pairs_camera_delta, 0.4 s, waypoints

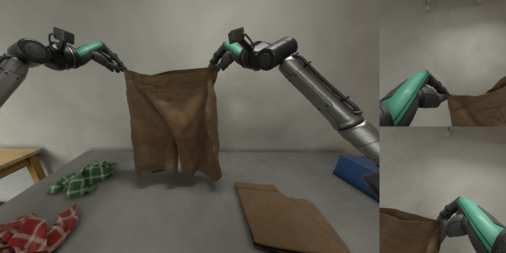R 87 -221 473, -51 24 83, 1 -96 28, 0, tips 12 50 120, 22 55 126, 4 59 126, -12 50 121, -28 51 109. L -258 -220 475, 50 25 83, 1 96 -29, 0, tips 13 -46 124, 22 -49 125, 8 -52 127, -12 -47 122, -28 -49 109. Base. Head 0 8. Camera 489, 0 -95 -32

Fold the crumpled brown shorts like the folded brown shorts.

R: position x=+0 y=+0 z=-1 rotation rx=-0.1 ry=-0.6 rz=+0.2 thumb thumb_x=+7 thumb_y=+24 thumb_z=-14 index index_x=-3 index_y=-21 index_z=-10 middle middle_x=+1 middle_y=-13 middle_z=-6 ring ring_x=+0 ring_y=+0 ring_z=+0 little little_x=+0 little_y=+0 little_z=+0 | L: position x=+0 y=+0 z=+1 rotation rx=+0.1 ry=+0.1 rz=+0.0 thumb thumb_x=+7 thumb_y=-36 thumb_z=-21 index index_x=-5 index_y=+23 index_z=-12 middle middle_x=-3 middle_y=+13 middle_z=-7 ring ring_x=+0 ring_y=+0 ring_z=+0 little little_x=+0 little_y=+0 little_z=+0 | head pan=+0.0 tilt=+0.1
